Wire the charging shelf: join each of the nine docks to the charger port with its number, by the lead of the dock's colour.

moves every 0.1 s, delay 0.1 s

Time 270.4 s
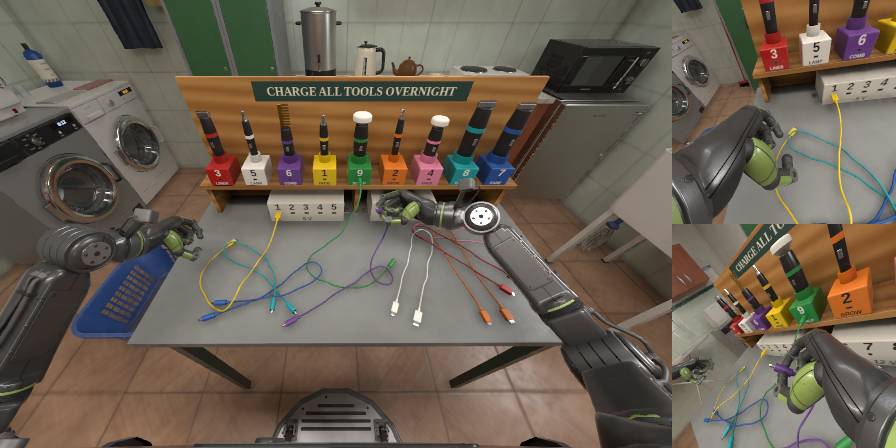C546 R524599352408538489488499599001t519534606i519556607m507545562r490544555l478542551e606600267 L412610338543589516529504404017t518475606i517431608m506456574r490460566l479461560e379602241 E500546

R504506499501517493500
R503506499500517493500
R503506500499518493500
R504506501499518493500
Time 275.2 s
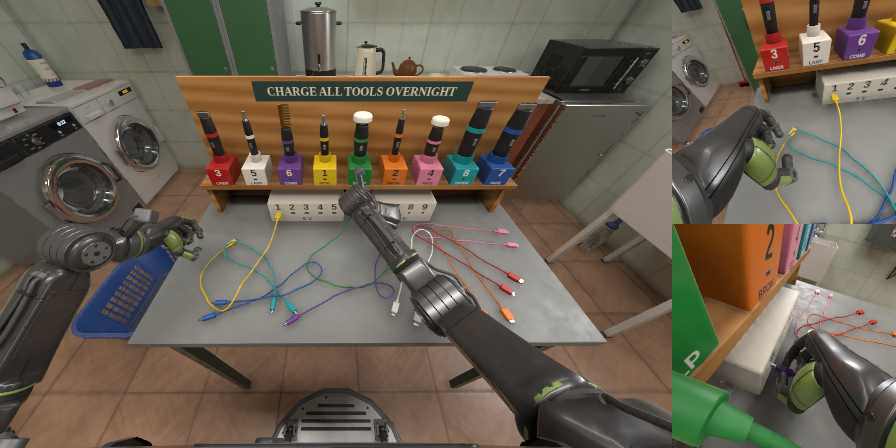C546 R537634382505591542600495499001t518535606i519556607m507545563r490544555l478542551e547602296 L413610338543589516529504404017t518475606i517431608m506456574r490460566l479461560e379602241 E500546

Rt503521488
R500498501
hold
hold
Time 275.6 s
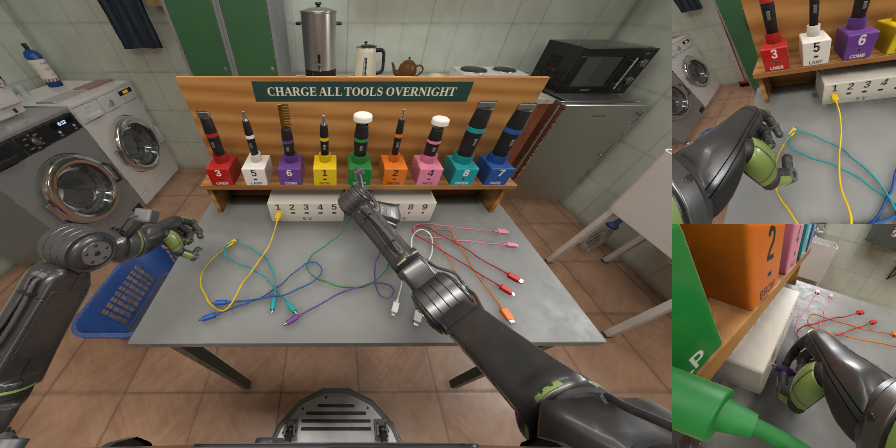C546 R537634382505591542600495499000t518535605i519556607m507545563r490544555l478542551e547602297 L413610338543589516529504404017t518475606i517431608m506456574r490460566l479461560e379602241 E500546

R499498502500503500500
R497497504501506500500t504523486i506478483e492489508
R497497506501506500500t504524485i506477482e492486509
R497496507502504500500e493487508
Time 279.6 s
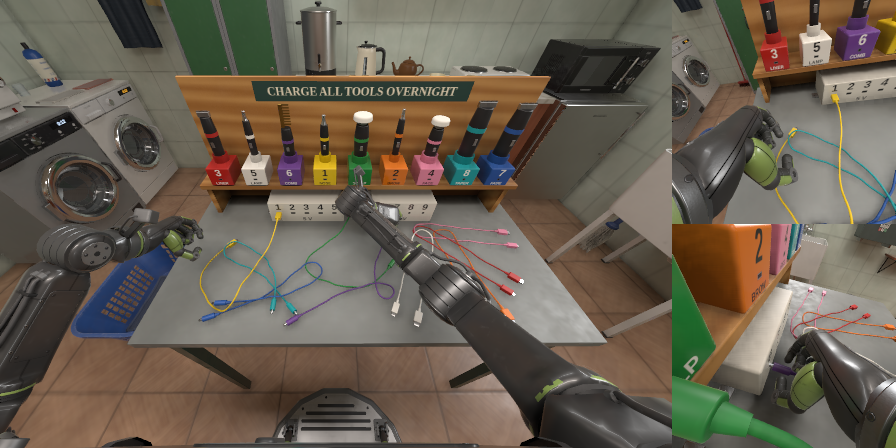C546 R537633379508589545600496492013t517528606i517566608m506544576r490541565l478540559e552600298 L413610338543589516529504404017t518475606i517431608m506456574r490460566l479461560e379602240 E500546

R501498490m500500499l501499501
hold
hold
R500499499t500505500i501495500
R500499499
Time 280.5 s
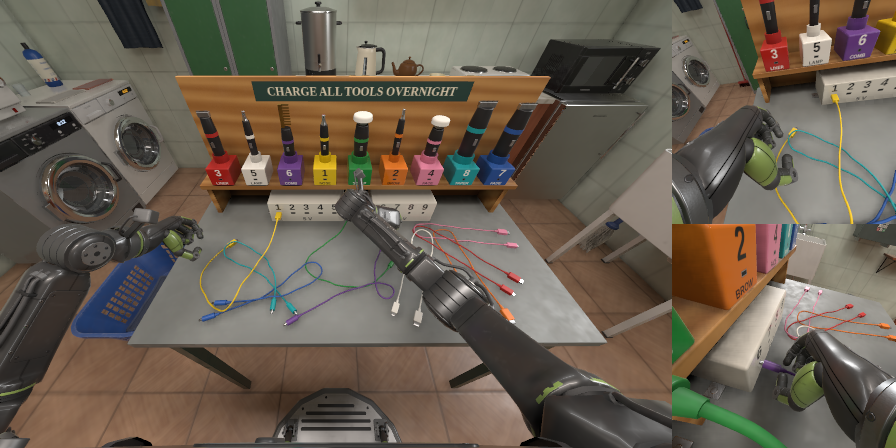C546 R537633377508589545600496492004t517533606i518560608m506544575r490541566l479539560e553601297 L413610338543589516529504404017t518475606i517431608m506456574r490460566l479461560e379602240 E500546

Rt500503500i501495500
Rt500503500i501495500
Rt500503500i500495500
Rt501504498i501495497m500500499
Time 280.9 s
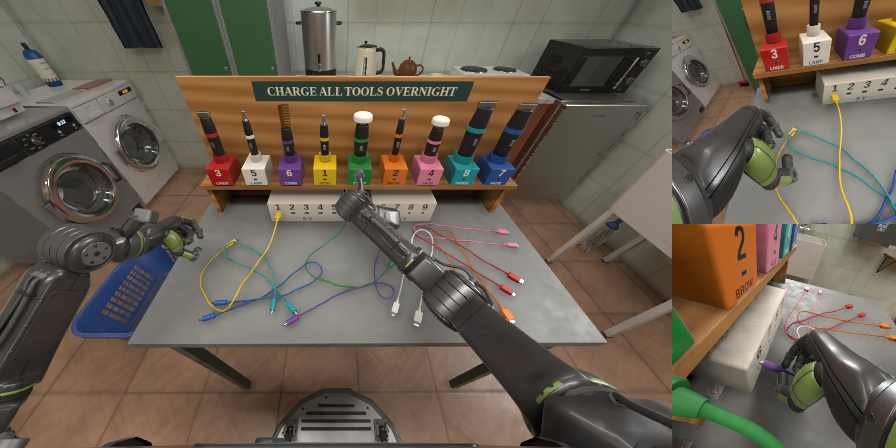C546 R537633377508589545600496492000t517535607i519555609m506544575r490541566l479539560e553601297 L413610338543589516529504404017t518475606i517431608m506456574r490460566l479461560e379602240 E500546

Rt502512492i503488491m500500497r500500498l500500498
Rt502513491i503488490r500500497l501500497
Rt502511493i503489492m500500497
R501499501m500500497r500500497l501501497
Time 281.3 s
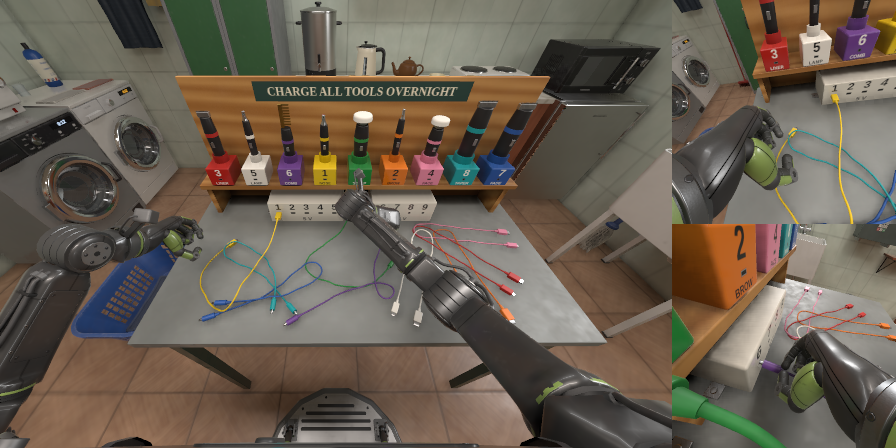C546 R537633377508589545600496492000t517536606i519553608m506544572r490540564l479539558e553601297 L413610338543589516529504404017t518475606i517431608m506456574r490460566l479461560e379602240 E500546

R501498502m500500497r500500497
R500497503t502513492i503488491m500500497l500500498
R500496504t502515490i503485489m500500497r500500497l500500498
Rt503516490i504484488m500500497l500500498
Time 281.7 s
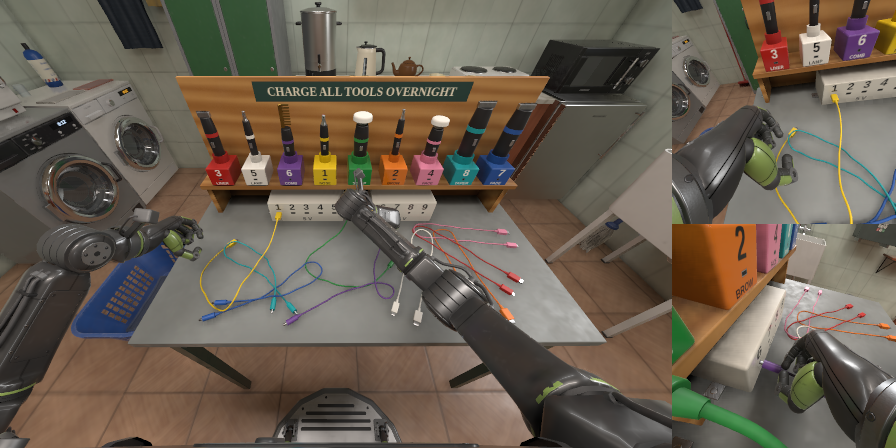C546 R537633377508589544600496492000t517537605i519553608m506544568r490540561l479539555e552601298 L413610338543589517529504404017t518475606i517431608m506456574r490460566l479461560e379602241 E500546

Rt503518489i504482487m500500497r500501497l500501498
Rt503519488i504481486m500500497
Rt503520488l500501499
Rt503520487i505480485r499501500
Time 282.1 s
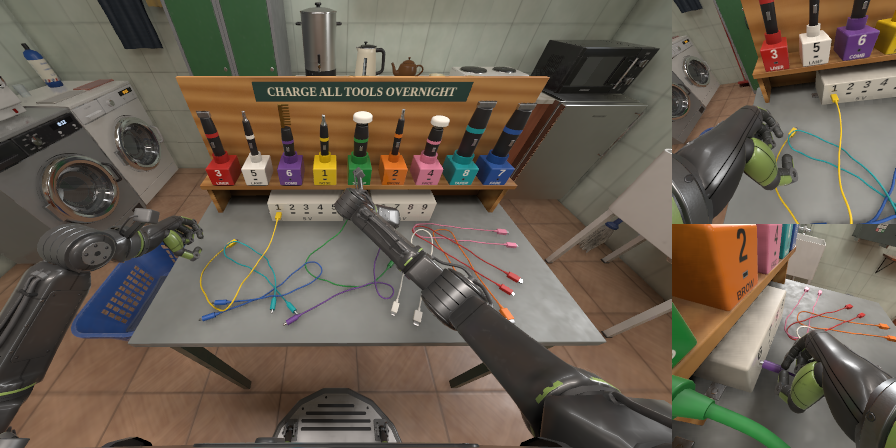C546 R537632377508589544600496491000t517537606i519554608m506544565r490541558l479540553e552601298 L413610339543589517529504404017t518475606i517431608m506456574r490460566l479461560e379602241 E500546

R500497504t503521486i505479484m500500501
R499496505i505478483
R500496506501501500500t504522485i506477482
R501496507501502500500
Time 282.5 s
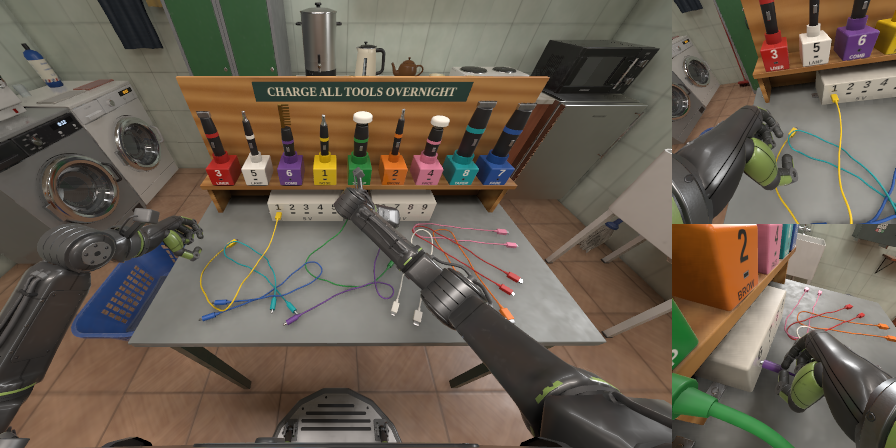C546 R536632378508589544599495491000t517538606i519554609m506544565r490542558l478541552e551600299 L412610339543589517529504404017t518475606i517431608m506456574r490460566l479461560e379602241 E500546

R501496508t504523483i506476480
R500496508
Rt505524483i507475479
Rt505524482i507474478m500501500
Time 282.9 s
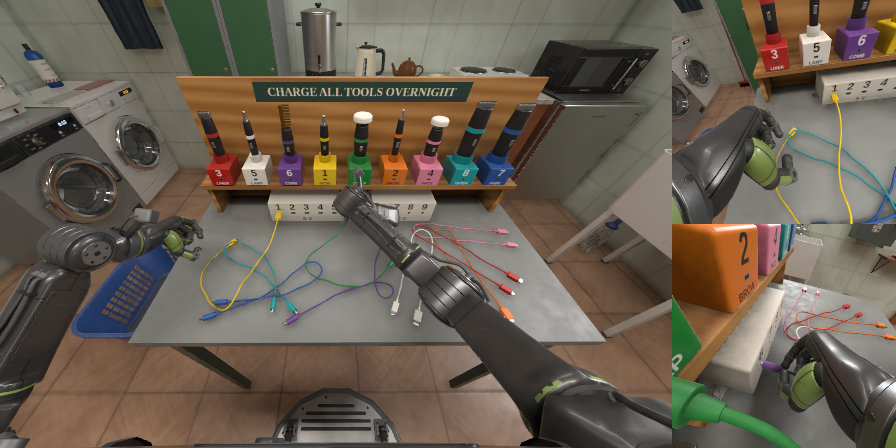C546 R537632379509589544599495489000t517538606i519554609m506544565r490542558l478541552e550599299 L413610339543589517529504404017t518475606i517431608m506456574r490460566l479461560e379602241 E500546

hold
Rt505525480i507473476m500500499r500501499
hold
R500498503
R500498502t505526479i507472475
R501499500i508472474l500501499
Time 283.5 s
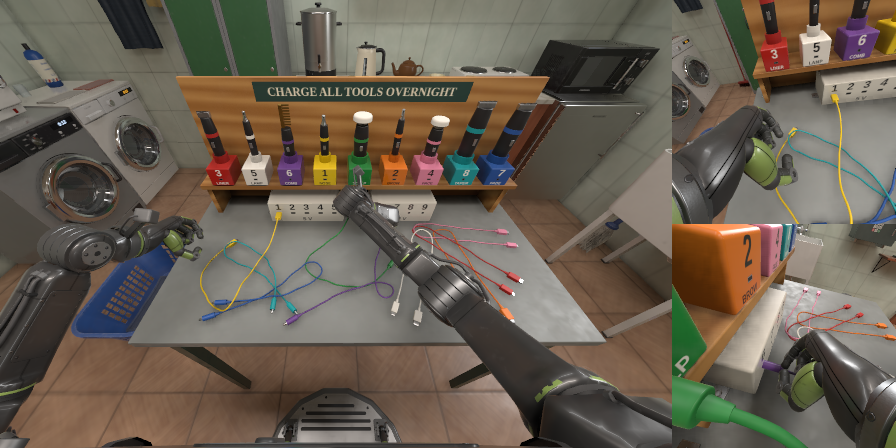C546 R536632379509589544599495489000t517539606i519555609m506544564r490543557l478541552e550599299 L413610339543589517529504404017t518475606i517431608m506456574r490460566l479461560e379602241 E500546

R501499499t506527478i508471473m500501499
R501499498
R500499497t506528476i508470471r500500499
Rt505525480i507472475m500500499r500501499
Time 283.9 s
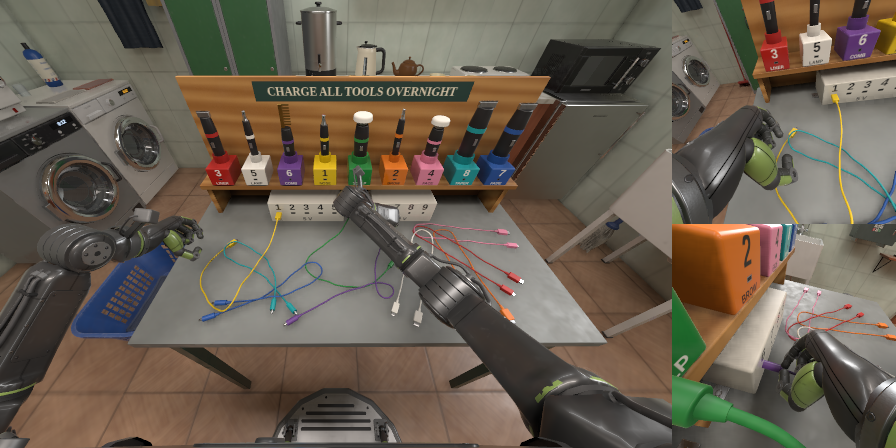C546 R537632378509589545599495490000t517539606i518555610m506545563r490543557l478542551e551600298 L413610338543589516529504404017t518475606i517431608m506456574r490460566l479461560e379602240 E500546

R501499497t504522484i506475480m500500498r500501498l500500499
Rm500500499
Rt505525480i507473476r500500499
Rt505526479i507473474 L502499498500501500500
R500499497t504519486i505480482m500499503r500499502l501499501 L508500497500504500500
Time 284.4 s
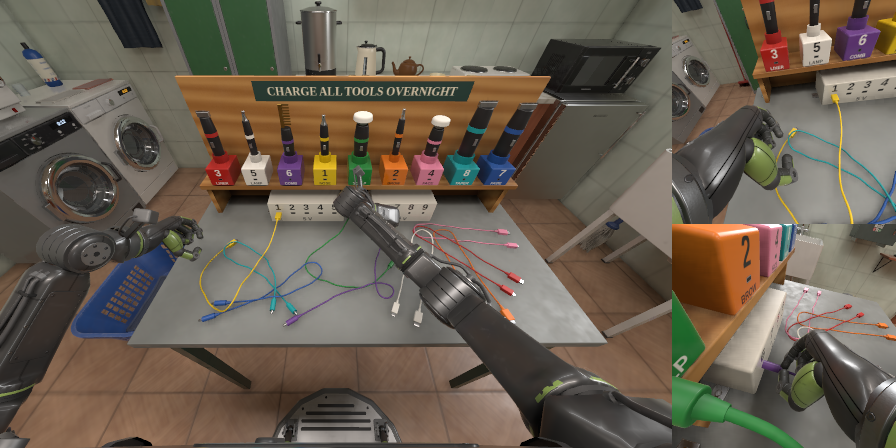C546 R537632378509589545599495490000t517539607i518554610m506545562r490543555l478542550e551600298 L413610338543589516528504404017t518475606i517431608m506456574r490460566l479461560e379602240 E500546

R499499497t502505495i502496493m500498507r500499504l501498505 L516501496500508500500
Rt500492499i499509497m500499507r500498507l501498508 L524501494500512500500
R499498498t500490501i499511498m500500509l500499505 L530502492500516500500
R499494497t500488502i498511500 L533503491501518500500
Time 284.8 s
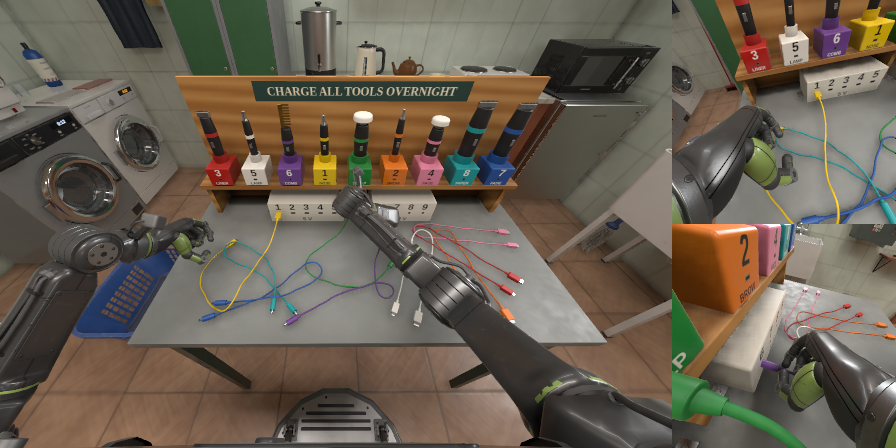C546 R536631377509589544599495490003t518534606i518561607m506543570r490541562l478540557e551600298 L422611336545589508511503401017t518475606i517431608m506456574r490460566l479461560e379602242 E500546

R500488494t500493501r500500502l500500502 L534503491501518500500
R500485489t499494500i499505500r500500502 L534503492500517500500
R499485486m500500501r500500502e488515488 L532503492500517500500
R501484479t500498500r500500502e469531472 L532503492500517500500
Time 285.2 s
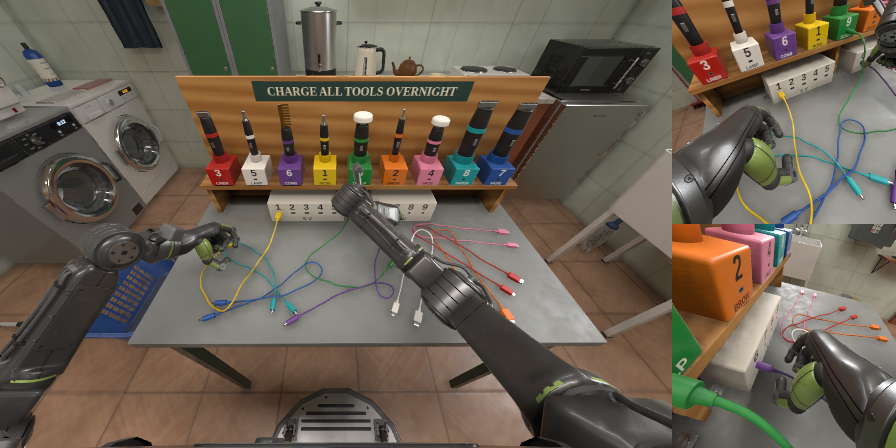C546 R535626374508589545599496490016t517525607i517569607m506544574r490541564l478539559e549603296 L436613332545589496484504401017t518475606i517431608m506456574r490460566l479461560e381602246 E500546

R504482469500500500500l501500501e461534463 L534503491500518500500
R512481465500496499500r500499501e476529464 L535503491500518500500
R518483467500491499500r500499501e498524470 L536503491500518500500
R522489475500487499500e519520479 L537504491500518500500
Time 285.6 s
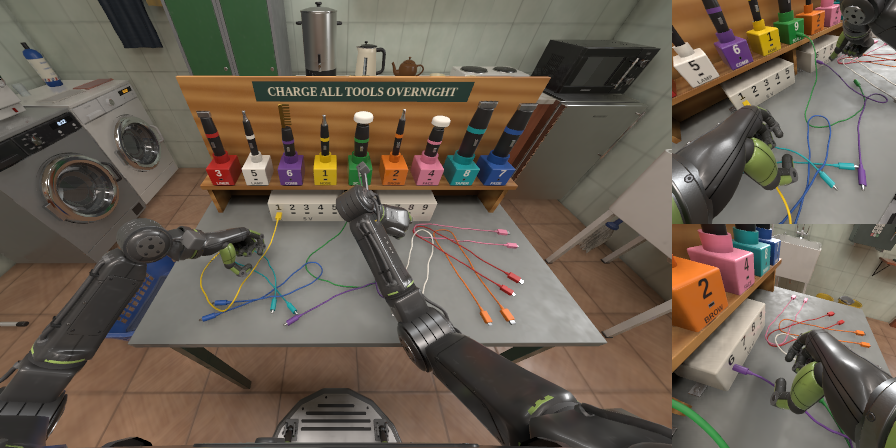C546 R539618360505589545600496498017t517525607i517569607m506544574r490540566l479539560e541616281 L452615328542589484458504409017t518475606i517431608m506456574r490460566l479461560e386605255 E500546

R524494483500484499500e531516484 L537504491500518500500
R523497487500482500500e533513484 L536503492500519500500
R522497488500482500500e532510482 L535503491500519499500
R522496488500482500500 L535503491501518499500
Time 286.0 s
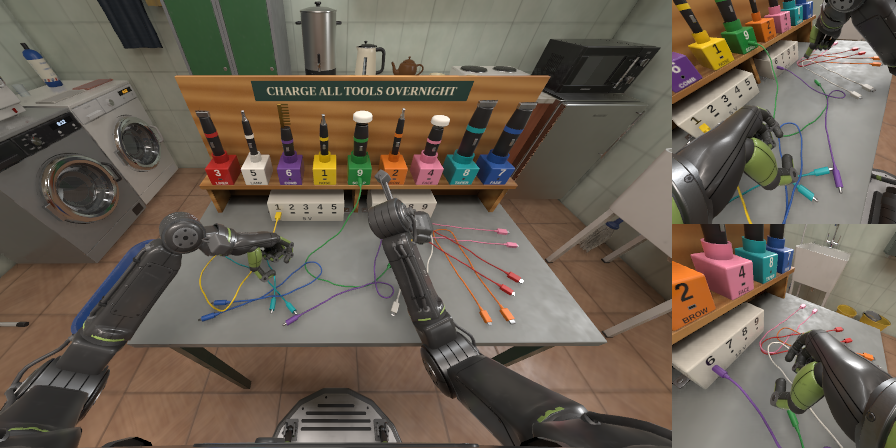C546 R547616354493589544597496523017t517525607i517569607m506544574r490540566l479539560e554622274 L467617324536589472434503425017t518475606i517431608m506456574r490460566l479461560e393608264 E500546

R523496488500482500500 L536504491501518500500
R523496489500482500500 L536504490500518500500
R523496489501482500500 L536503490500518500500
R523496489501482500500 L536503491500518500500
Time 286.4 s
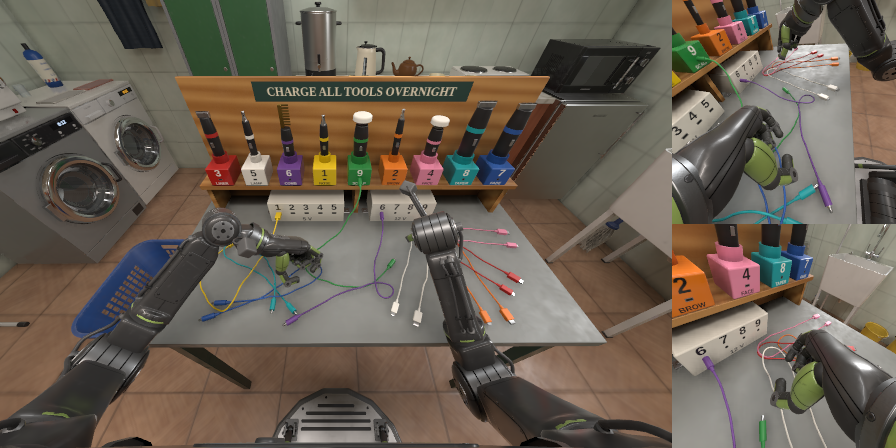C546 R557615349481589541587496550017t517525607i517569607m506544574r490540566l479539560e568624265 L482620320527589464416504446017t518475606i517431608m506456574r490460566l479461560e403610274 E500546

R522497488500482500500 L535504491500518500500
R522496488500482500500 L534504491500517500500
R522496489500483500500 L531503491501516500500
R521496489500483500500e531493481 L525502493501513500500
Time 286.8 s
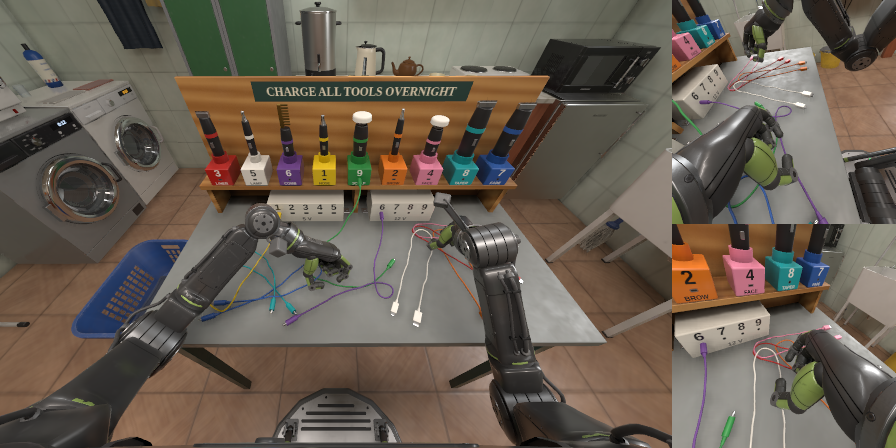C546 R566614344471589534570496571017t517525607i517569607m506544574r490540566l479539560e580624256 L496622316516589458404503471017t518475606i517431608m506456574r490460566l479461560e415610283 E500546

R521496489500482500500 L518501495500510500500
R521496489500482500500 L510500496
R521496489500482500500 L503499498500502499500
R519496489501483500500 L499499499
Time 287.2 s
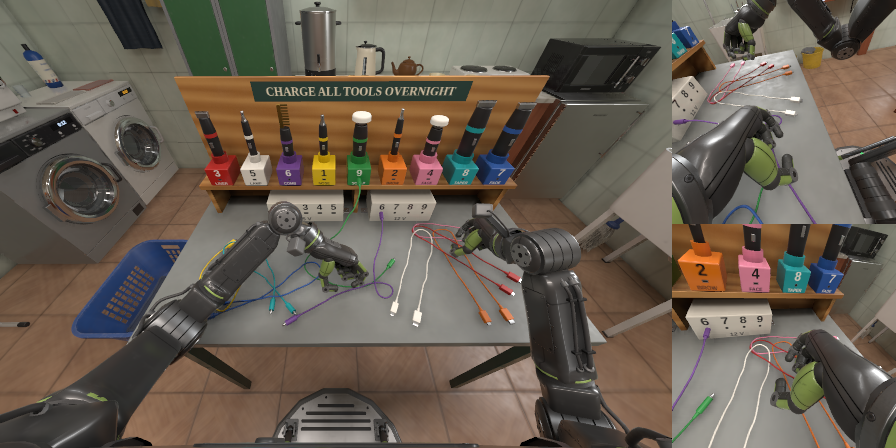C546 R575613339462589524548496588017t517525607i517569607m506544574r490540566l479539560e592619248 L501622314512589456402503480017t518475606i517431608m506456574r490460566l479461560e420610286 E500546

R517497491501484500500
R514497492500487500500 L498499499500499500500
R510497494500491500500 L499499500
R505498496500495500500
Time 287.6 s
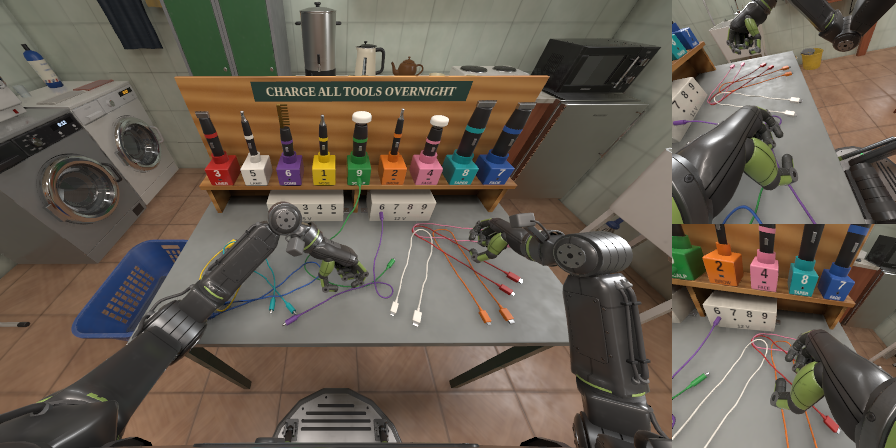C546 R581611336458589517530496595017t517525607i517569607m506544574r490540566l479539560e599616244 L501622315512589456402504480017t518475606i517431608m506456574r490460566l479461560e420610286 E500546

L499499499
hold
hold
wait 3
R497498499 L498499500
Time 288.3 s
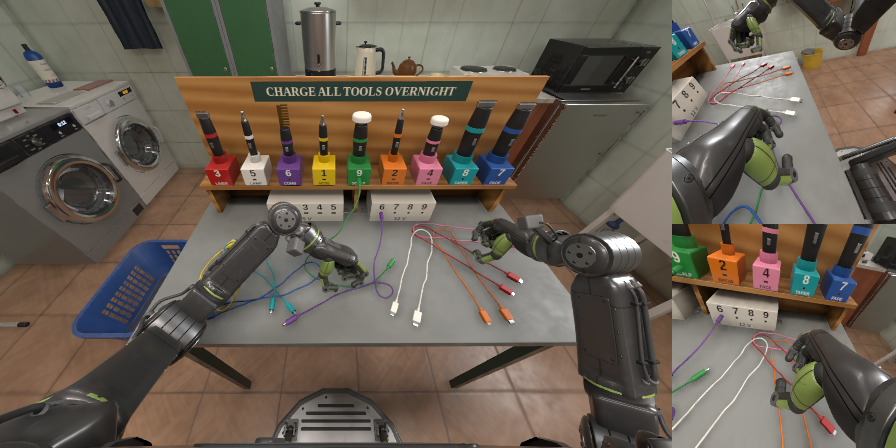C546 R582612336458589516528496596017t517525607i517569607m506544574r490540566l479539560e599615243 L501622315512589456402504480017t518475606i517431608m506456574r490460566l479461560e420610286 E500546

hold
L498499499
hold
hold
B500499500
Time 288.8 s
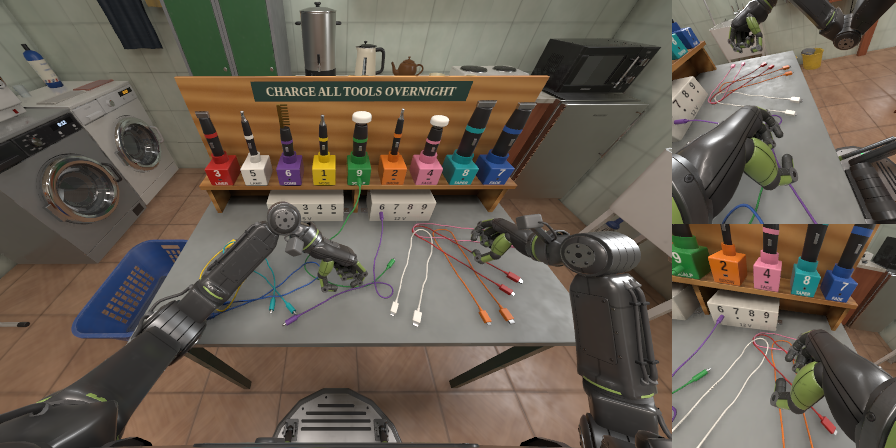C546 R581611335458589516528496596017t517525607i517569607m506544574r490540566l479539560e599615244 L501622315512589456402504480017t518475606i517431608m506456574r490460566l479461560e420610286 E500546

B500494500
B500487500
B500478500
B500470500
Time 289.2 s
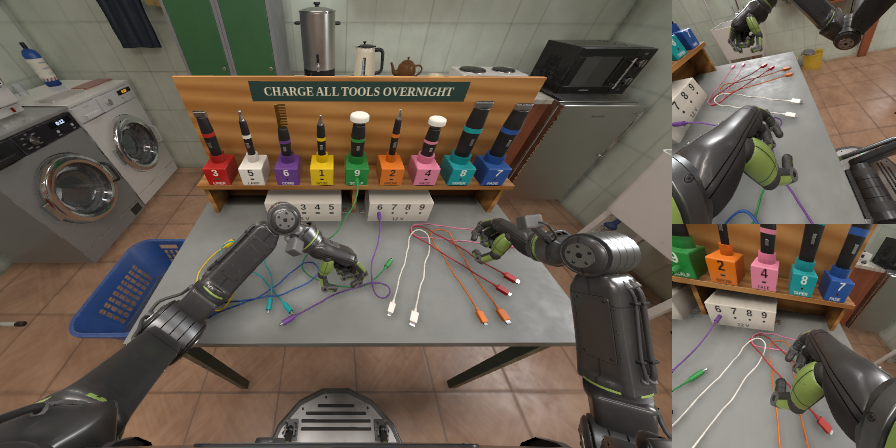C546 R582611335458589516528496596017t517525607i517569607m506544574r490540566l479539560e601615243 L501622315513589456402504480017t518475606i517431608m506456574r490460566l479461560e421610286 E500546

B500463500
B500457500
B500451500
B500446500
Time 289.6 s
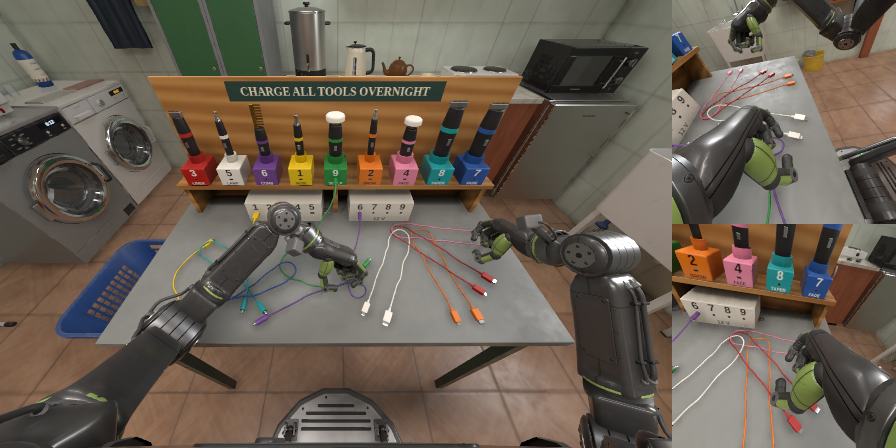C546 R581611335458589516529496596017t517525607i517569607m506544574r490540566l479539560e600615243 L501622315513589456402504480017t518475606i517431608m506456574r490460566l479461560e420610286 E500546

B500442500
B500440501
B500439501
B500438500
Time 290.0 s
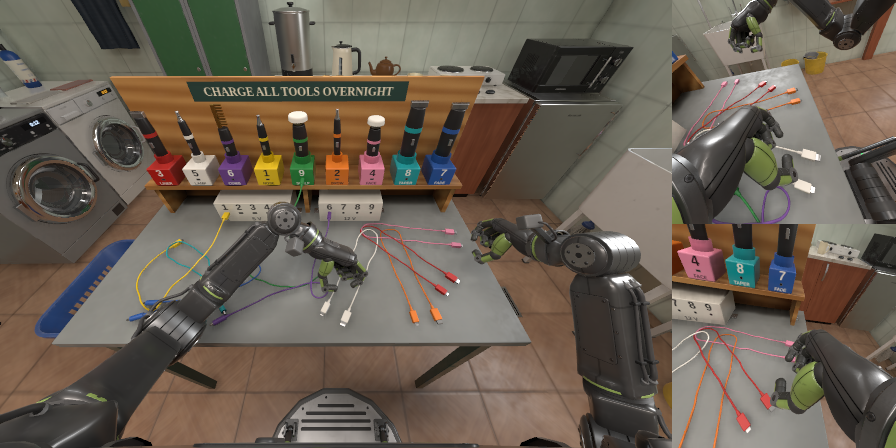C546 R581611335458589516528496596017t517525607i517569607m506544574r490540566l479539560e599615244 L501622315512589456402504480017t518475606i517431608m506456574r490460566l479461560e420610286 E500546

B501440500
B501441500
B500445500
B500449500
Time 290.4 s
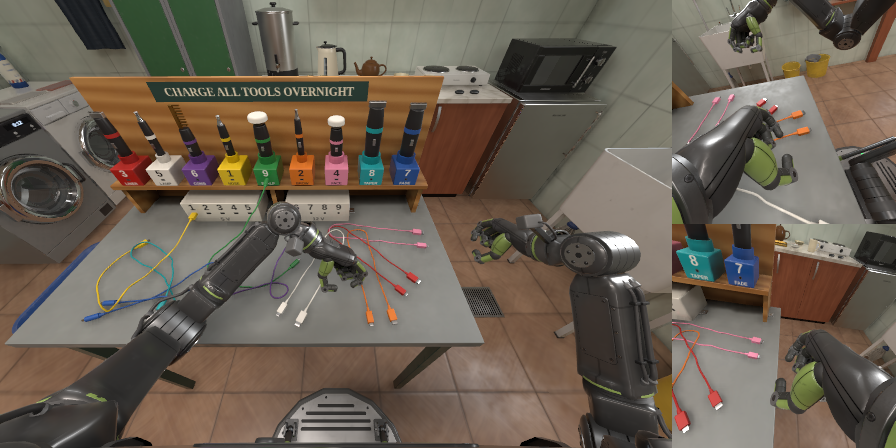C546 R581612335458589516528496596017t517525607i517569607m506544574r490540566l479539560e598615243 L500622315512589456402504480017t518475606i517431608m506456574r490460566l479461560e419610286 E500546

B500454500
B500460500
B500468500
B500475500
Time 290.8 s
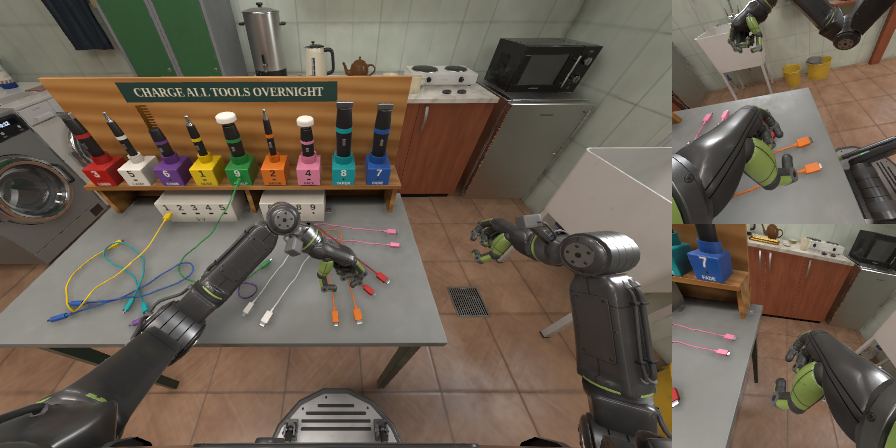C546 R581611336458589516528496596017t517525607i517569607m506544574r490540566l479539560e598615244 L500622315512589456402504480017t518475606i517431608m506456574r490460566l479461560e418610286 E500546

B500483500
B500491500
hold
hold
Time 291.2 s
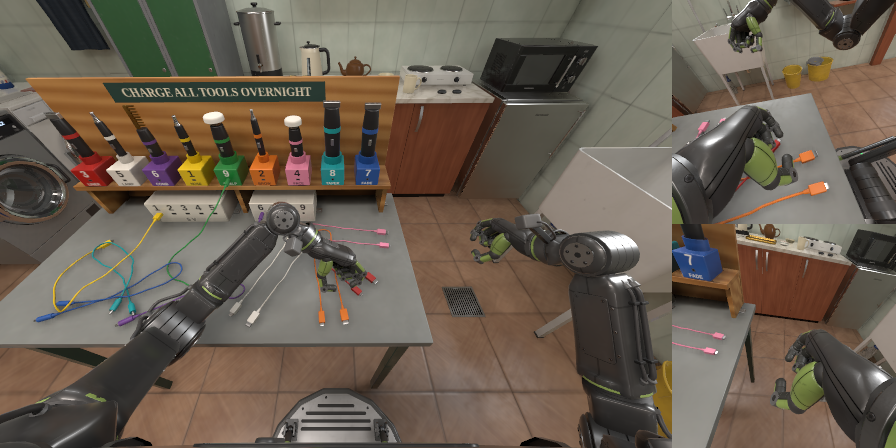C546 R580611336458589516528496596017t517525607i517569607m506544574r490540566l479539560e598615244 L500622315512589456402504480017t518475606i517431608m506456574r490460566l479461560e419610286 E500546

hold
hold
hold
hold
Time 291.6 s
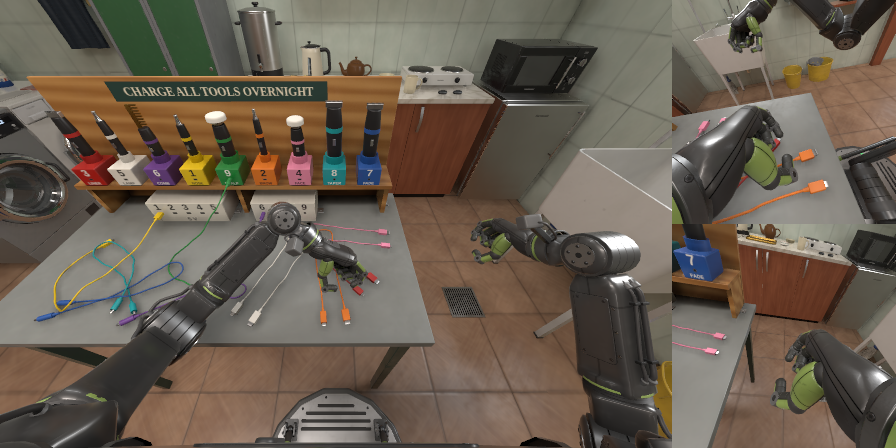C546 R581611335458589516528496596017t517525607i517569607m506544574r490540566l479539560e599615244 L501622315512589456402504480017t518475606i517431608m506456574r490460566l479461560e420610286 E500546

hold
hold
L498510499
L498522498
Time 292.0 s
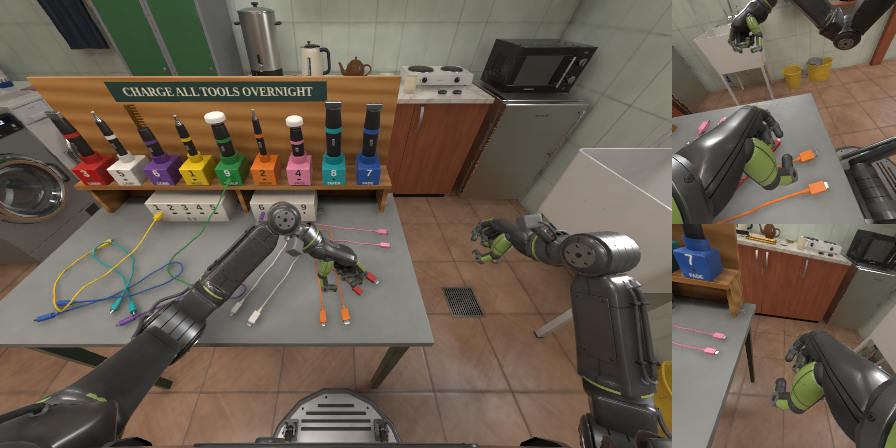C546 R581611335458589516528496596017t517525607i517569607m506544574r490540566l479539560e599615244 L501624315513589456402504480017t518475606i517431608m506456574r490460566l479461560e420610286 E500546

L497528498
L497527499501500500500
L498521499
L498515499
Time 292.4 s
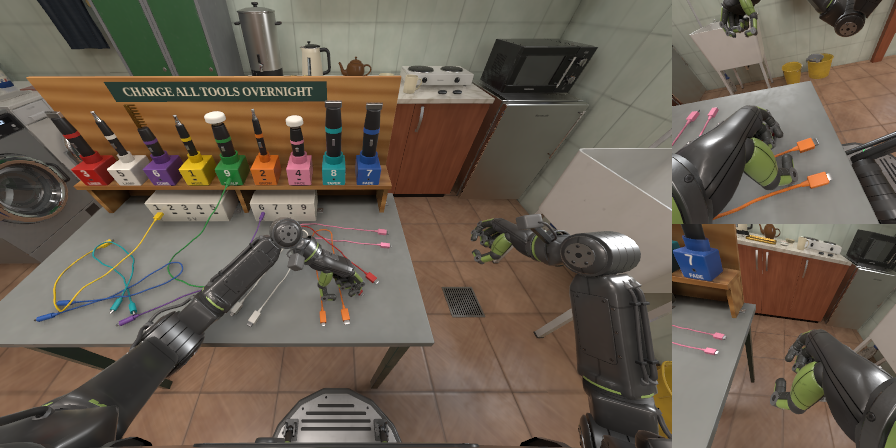C546 R581611335458589516528496596017t517525607i517569607m506544574r490540566l479539560e599615244 L500635314512589457402504480017t518475606i517431608m506456574r490460566l479461560e419613281 E500546

L499512499
L499510499
L499506499
Lt499500500
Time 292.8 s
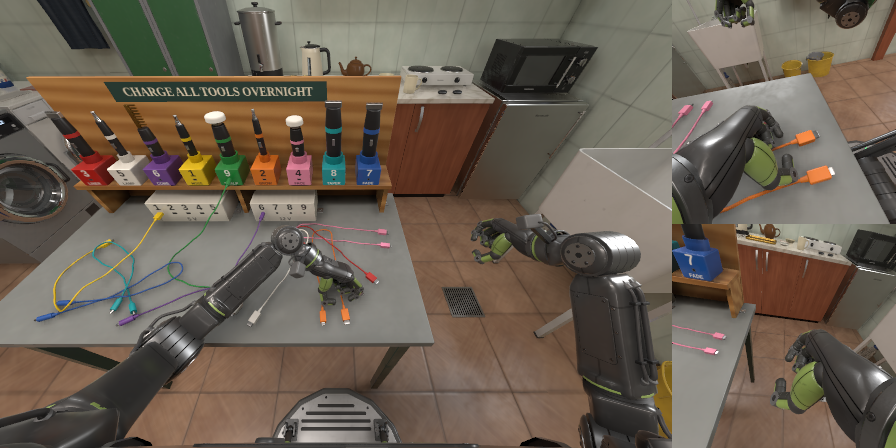C546 R581611336458589516528496596017t517525607i517569607m506544574r490540566l479539560e599615244 L500640315512589457402504480017t518475606i517431608m506456574r490460566l479461560e419614280 E500546

hold
Lt498500501
Li500500499
L499500499
L500498498
L501498493t497500501
